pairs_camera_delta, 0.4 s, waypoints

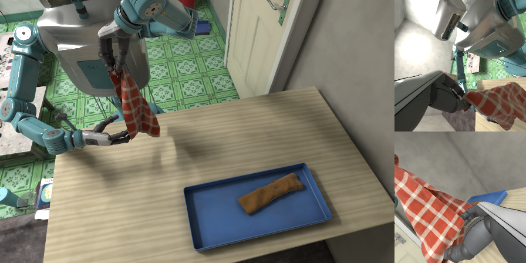R -266 -28 848, 63 -55 55, 77 52 -36, 69, tips 15 5 124, 21 89 126, 4 89 126. L -226 -181 654, -15 78 61, 88 38 -27, 0, tips 16 -40 125, 21 -58 125, 3 -50 127. Base. Camera 877, -2 -54 -84

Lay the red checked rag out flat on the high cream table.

R: position x=+2 y=+6 z=-4 rotation rx=+0.0 ry=+0.0 rz=+0.1 grip=+1 thumb thumb_x=+0 thumb_y=-1 thumb_z=+0 index index_x=+0 index_y=+0 index_z=+0 middle middle_x=+0 middle_y=+0 middle_z=+0 | L: position x=+0 y=+0 z=+0 thumb thumb_x=-1 thumb_y=-9 thumb_z=-3 index index_x=+0 index_y=+3 index_z=-1 middle middle_x=+1 middle_y=+5 middle_z=-3 | base forward=+0 left=+0 turn_left=+0.0
